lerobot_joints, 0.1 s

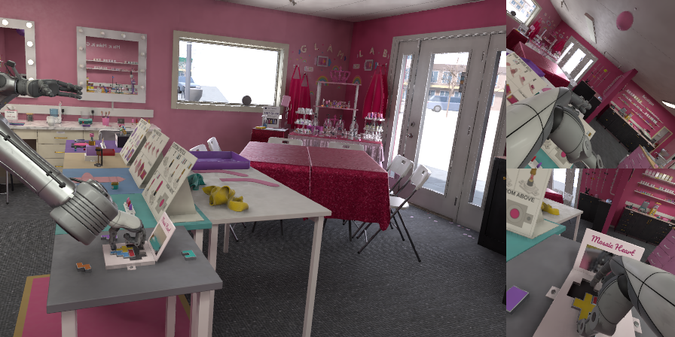R joints 32 52 -75 120 2 -73 119, 536 -178 831, 11 28 -95, 90 -43 -2, 44, tips 12 9 134, 16 91 135, 6 47 80, -11 43 71. L joints 9 49 25 121 -92 55 -117, 519 281 1290, 29 -94 -17, -96 -28 -9, 104, tips 9 10 133, 25 -112 135, 7 -113 135, -11 -113 131. Torso joints 799. Base. Camera -65 -1308 1371, 70 69 -21, 71 -70 7
{"right_j1.pos": 31.6, "right_j2.pos": 51.8, "right_j3.pos": -75.2, "right_j4.pos": 120.1, "right_j5.pos": 2.1, "right_j6.pos": -73.5, "right_j7.pos": 119.2, "right_grip.pos": 42, "right_thumb_x.pos": 11.8, "right_thumb_y.pos": 8.9, "right_thumb_z.pos": 133.8, "right_index_x.pos": 16.2, "right_index_y.pos": 90.6, "right_index_z.pos": 135.3, "right_middle_x.pos": 6.4, "right_middle_y.pos": 46.7, "right_middle_z.pos": 80.2, "right_ring_x.pos": -10.7, "right_ring_y.pos": 43.2, "right_ring_z.pos": 70.8, "left_j1.pos": 9.1, "left_j2.pos": 48.5, "left_j3.pos": 25.4, "left_j4.pos": 121.3, "left_j5.pos": -92.4, "left_j6.pos": 54.7, "left_j7.pos": -117.4, "left_grip.pos": 100, "left_thumb_x.pos": 8.8, "left_thumb_y.pos": 9.9, "left_thumb_z.pos": 133.1, "left_index_x.pos": 24.9, "left_index_y.pos": -112.5, "left_index_z.pos": 134.8, "left_middle_x.pos": 6.5, "left_middle_y.pos": -112.5, "left_middle_z.pos": 135.3, "left_ring_x.pos": -11.4, "left_ring_y.pos": -113.2, "left_ring_z.pos": 131.3, "t1.pos": 799.0, "forward.pos": 0.0, "left.pos": 0.0, "turn_left.pos": 0.0}

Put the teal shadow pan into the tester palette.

{"right_j1.pos": 33.4, "right_j2.pos": 53.1, "right_j3.pos": -75.1, "right_j4.pos": 122.6, "right_j5.pos": 4.2, "right_j6.pos": -75.5, "right_j7.pos": 119.2, "right_grip.pos": 50, "right_thumb_x.pos": 10.8, "right_thumb_y.pos": 3.9, "right_thumb_z.pos": 133.8, "right_index_x.pos": 16.2, "right_index_y.pos": 96.7, "right_index_z.pos": 135.2, "right_middle_x.pos": 6.3, "right_middle_y.pos": 46.6, "right_middle_z.pos": 79.7, "right_ring_x.pos": -10.8, "right_ring_y.pos": 43.3, "right_ring_z.pos": 70.4, "left_j1.pos": 9.1, "left_j2.pos": 48.4, "left_j3.pos": 25.3, "left_j4.pos": 121.3, "left_j5.pos": -92.4, "left_j6.pos": 54.7, "left_j7.pos": -117.5, "left_grip.pos": 100, "left_thumb_x.pos": 8.8, "left_thumb_y.pos": 9.9, "left_thumb_z.pos": 133.1, "left_index_x.pos": 24.9, "left_index_y.pos": -112.5, "left_index_z.pos": 134.8, "left_middle_x.pos": 6.5, "left_middle_y.pos": -112.5, "left_middle_z.pos": 135.3, "left_ring_x.pos": -11.4, "left_ring_y.pos": -113.2, "left_ring_z.pos": 131.3, "t1.pos": 799.8, "forward.pos": 0.0, "left.pos": 0.1, "turn_left.pos": 0.0}
